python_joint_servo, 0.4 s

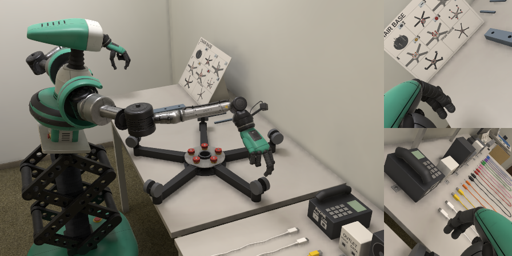R joints 114 67 -99 58 58 -81 72, 571 -657 149, 1 0 -100, 19 -98 1, 67, tips 15 6 124, 24 87 125, 6 88 126, -10 40 66, -22 39 59. L joints 120 122 -86 124 100 -74 -12, 354 462 183, 0 1 -100, -97 25 0, 38, tips 15 -20 124, 24 -74 126, 6 -73 126, -10 -40 66, -22 -39 60. Torso joints 168. Base. Camera -82 -1743 954, 31 83 -46, 93 -37 -3
right.servo_j([1.992, 1.162, -1.724, 1.012, 1.010, -1.406, 1.259])
right.gripper.move(0.067)
right.move_thumb(0.015, 0.006, 0.124)
right.move_index(0.024, 0.087, 0.125)
right.move_middle(0.006, 0.088, 0.126)
right.move_ring(-0.010, 0.040, 0.066)
right.move_little(-0.022, 0.039, 0.059)
left.servo_j([2.103, 2.134, -1.501, 2.169, 1.749, -1.299, -0.212])
left.gripper.move(0.038)
left.move_thumb(0.015, -0.020, 0.124)
left.move_index(0.024, -0.074, 0.126)
left.move_middle(0.006, -0.073, 0.126)
left.move_ring(-0.010, -0.040, 0.066)
left.move_little(-0.022, -0.039, 0.060)
torso.move(0.168)
base.move(0.000, 0.000, 0.000)

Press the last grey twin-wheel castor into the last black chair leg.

right.servo_j([2.032, 1.443, -1.684, 1.447, 1.012, -1.375, 1.102])
right.move_thumb(0.015, 0.005, 0.124)
right.move_index(0.024, 0.088, 0.125)
right.move_little(-0.021, 0.039, 0.059)
left.move_thumb(0.016, -0.020, 0.124)
left.move_index(0.024, -0.073, 0.126)
left.move_little(-0.021, -0.039, 0.060)
